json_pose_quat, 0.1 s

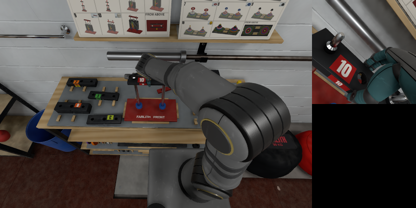R 461 189 297, 4 -1 -100, 100 -8 4, 46, tips 12 9 104, 17 66 105, 3 70 105. Base. Head 0 57. Camera 11 161 786, 54 0 -84, 0 -100 0
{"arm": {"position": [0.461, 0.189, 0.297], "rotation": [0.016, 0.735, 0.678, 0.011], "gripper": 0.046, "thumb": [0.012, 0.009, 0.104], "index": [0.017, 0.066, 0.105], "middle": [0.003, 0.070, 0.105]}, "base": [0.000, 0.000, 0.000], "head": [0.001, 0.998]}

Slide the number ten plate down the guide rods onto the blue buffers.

{"arm": {"position": [0.461, 0.189, 0.255], "gripper": 0.032, "thumb": [0.015, 0.050, 0.090], "index": [0.017, 0.042, 0.098], "middle": [0.003, 0.049, 0.100]}}
